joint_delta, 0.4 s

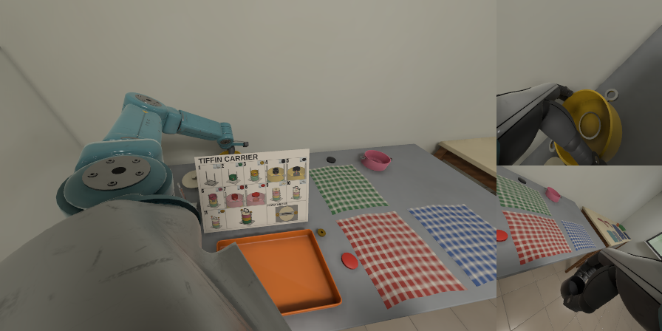R joints 19 25 -10 135 19 -105 25, 425 -241 202, 0 0 -100, 100 0 0, 37, tips 16 19 124, 21 71 125, 4 70 125. L joints 83 83 -111 81 54 -46 83, 402 648 92, -4 -7 -100, -49 -87 8, 96, tips 16 23 117, 21 -112 120, 4 -110 124. Torso joints 349. Base. Head 55 42. Camera 102 69 632, 43 61 -67, 82 -57 0

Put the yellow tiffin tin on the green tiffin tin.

R500500500500500500500485t501517497i500489498m501495498 L523524523527509461469500t498480506i499517505m501518502 B500500500 E500500
